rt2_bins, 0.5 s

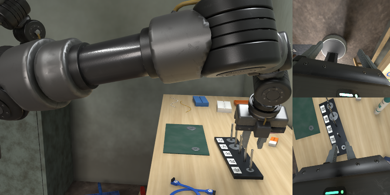R 394 -714 88, 50 4 -87, 9 -100 0, 27. L 454 -51 144, 0 0 -100, 0 -100 0, 110. Camera -375 -604 399, 94 21 -26, 22 -97 1

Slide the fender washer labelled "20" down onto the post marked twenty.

0 127 127 90 128 128 128 193 128 128 128 128 128 128 0
